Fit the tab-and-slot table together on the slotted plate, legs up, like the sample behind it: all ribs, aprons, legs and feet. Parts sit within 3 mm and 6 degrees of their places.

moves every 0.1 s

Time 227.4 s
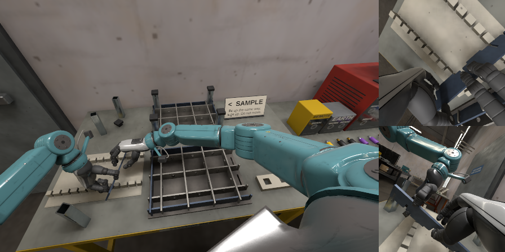C544 R436630333448580471415447505021t515529624i521565625m504565625e544584324 L439631314586551499549418530019t517477606i517430607m506456563e407578249 E469544

hold
Rt500503500i500498500m500498500
Rt500505500i500495500m500496500
Rt500505500m500496500
Rt500505500i500495500m500495500
Rt500504500i500495500m500495500
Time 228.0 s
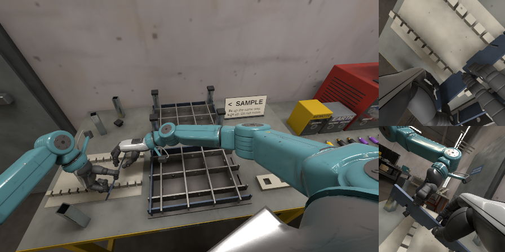C544 R436630333448580471415447505010t515535624i521559625m504560625e544584324 L439631314586551499549418530019t517477606i517430607m506456563e407578249 E469544

Rt500504500i500495500m500495500
Rt500504500i500495500m500495500
Rt500505500i500495500m500495500
Rt500499500i500495500m500495500 Lt503478492i504522488m500499499
Rt500504498i500497498m501499499
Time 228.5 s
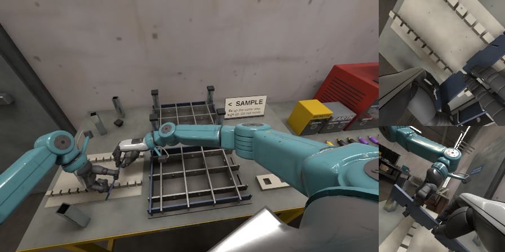C544 R436630333448580471415447505002t515536625i521554626m504554626e544584324 L439631314586551499549418530020t517478606i517430607m506455563e407578249 E469544

Rt501513496i499493497m501498498
R500501499t502521492i499490495m501496497
Rt502521492i499488495m500495497
Ri499487494m500494497
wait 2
Lt501488497i502512496
Lt499500500i500501500
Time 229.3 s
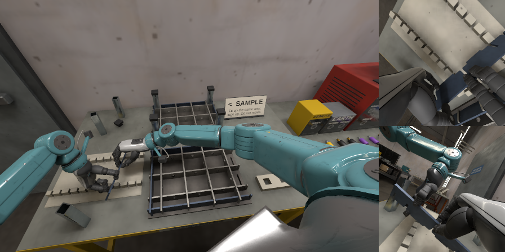C544 R436631333448580471415447505000t515539624i520553625m504554625e544584324 L439631314586551499549418529020t517478606i517430607m506455562e407578248 E469544

Lt500501500i500499500
Lt500502500
Li500500499
Lt498503500i500499499
Lt498508505i498492503m500501504
Lt499508506i498489507m500502507
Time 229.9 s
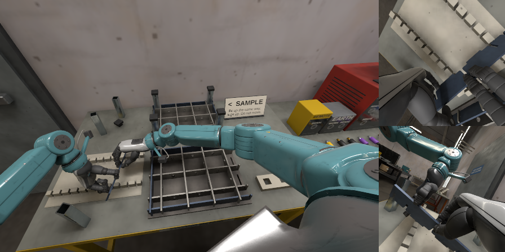C544 R436631333448581471415447505000t515539624i520553625m504554625e544584324 L439631314586551499549418529028t515483608i517424608m506455563e407578248 E469544

Lm500502508
Lt500503502i500497503m500500506
Li500501500m500499505
hold
L498500499
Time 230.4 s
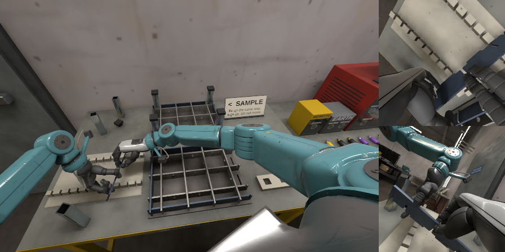C544 R436631333448581471415447505000t515539624i520553625m504554625e544584324 L439631314586551499549418529037t515489613i515417614m506456573e407578248 E469544

L496498499m500500501
L492495500
L486491501
L482489501
L480488500
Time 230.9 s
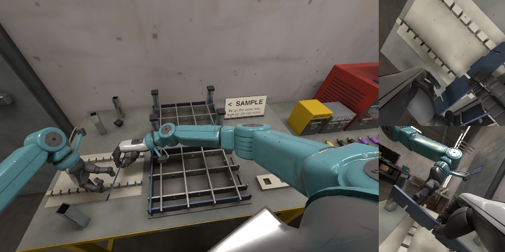C544 R436631333448581471415447505000t515539624i520553625m504554625e544584324 L433628314586551499549418529037t515489613i515417614m506456574e405576248 E469544

L484487500
L491485500
L491482499501503503500e492488499
L484477497502507508500
L472476494502511515500
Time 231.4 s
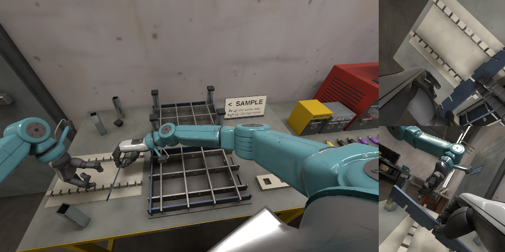C544 R436631333448581471415447505000t515539624i520553625m504554625e544584324 L425619313583555496554420526037t515489613i515417614m506456574e400570248 E469544

L460476491503515520500
L453477489504518524500
L452477485504519525500e476469485
R500497500 L454477479506519525500e471471475
R500493500 L457477471509519524500e468479461
